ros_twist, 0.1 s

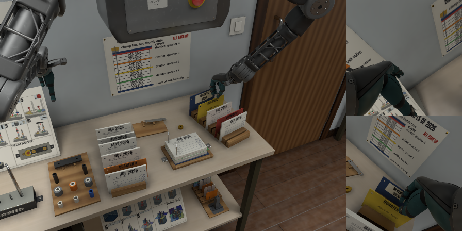R 223 -350 137, 14 2 -99, 97 19 14, 9, tips 15 35 125, 24 58 126, 6 59 125, -10 40 66. L 284 348 295, 0 0 -100, -100 0 0, 96, tips 15 12 123, 21 -106 124, 4 -106 125, -13 -107 122. Base. Camera -777 295 915, 73 -31 -61, -39 -92 0

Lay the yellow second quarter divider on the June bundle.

right_twist: {linear: {x: -0.001, y: -0.002, z: -0.033}, angular: {x: 0.00, y: 0.00, z: 0.00}}
right_gripper: {position: 0.009}
right_thumb: {thumb_x: 0.000, thumb_y: 0.000, thumb_z: 0.000}
right_index: {index_x: 0.000, index_y: 0.000, index_z: 0.000}
right_middle: {middle_x: 0.000, middle_y: 0.000, middle_z: 0.000}
right_ring: {ring_x: 0.000, ring_y: 0.000, ring_z: 0.000}
left_twist: {linear: {x: 0.000, y: 0.000, z: 0.000}, angular: {x: 0.00, y: 0.00, z: 0.00}}
left_gripper: {position: 0.096}
left_thumb: {thumb_x: 0.000, thumb_y: 0.000, thumb_z: 0.000}
left_index: {index_x: 0.000, index_y: 0.000, index_z: 0.000}
left_middle: {middle_x: 0.000, middle_y: 0.000, middle_z: 0.000}
left_ring: {ring_x: 0.000, ring_y: 0.000, ring_z: 0.000}
cmd_vel: {linear: {x: 0.000, y: 0.000}, angular: {z: 0.00}}
